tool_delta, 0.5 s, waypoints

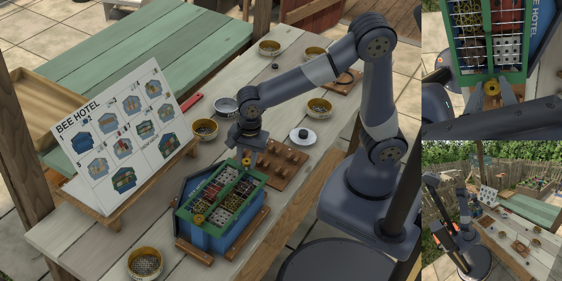R 105 985 986, 0 100 0, -93 0 37, 29. Base. Camera 1139, 0 67 74, 100 0 0

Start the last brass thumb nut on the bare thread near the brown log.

R500500505500500500494 B500500500
